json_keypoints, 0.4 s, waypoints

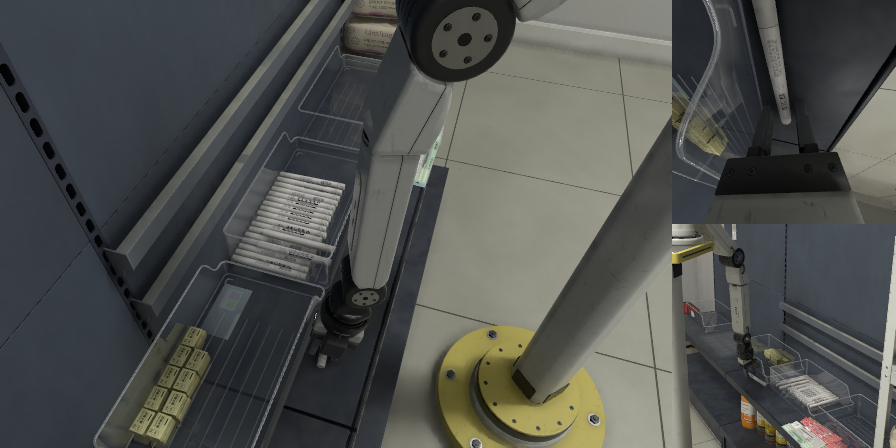R 416 -126 19, 24 -10 -97, -77 59 -25, 24. Camera 574 198 719, -31 -58 -75, -89 46 1
{"arm": {"points": [387.3, -113.7, 134.5, 433.0, -139.1, 24.2, 398.9, -113.0, 13.0]}}

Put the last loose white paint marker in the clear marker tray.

{"arm": {"points": [387.3, -113.7, 135.4, 423.7, -132.0, 22.1, 408.3, -120.2, 17.0]}}
